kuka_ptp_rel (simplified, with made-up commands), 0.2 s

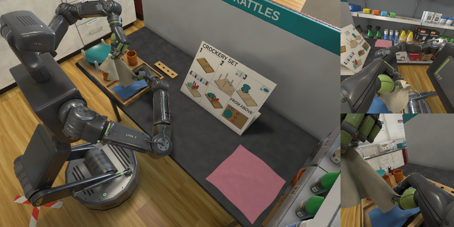R joints 52 44 -57 108 110 -43 10, 408 -2 913, -42 69 -59, 73 64 22, 0, tips 15 35 125, 25 51 126, 6 49 126, -10 43 56, -22 41 51. L joints 100 39 -80 99 145 -73 1, 332 25 1075, -67 -17 -72, -25 97 0, 0, tips 14 -39 126, 25 -52 126, 6 -52 127, -10 -43 56, -22 -42 51. Torso joints 323. Base. Camera 18 -760 1753, 37 44 -82, 76 -65 0

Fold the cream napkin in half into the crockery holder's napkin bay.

R: PTP_REL {A1 1.89, A2 -2.25, A3 0.18, A4 -3.54, A5 0.73, A6 -3.87, A7 -3.92}
L: PTP_REL {A1 -0.03, A2 0.11, A3 0.06, A4 1.10, A5 -1.72, A6 0.84, A7 -0.94}
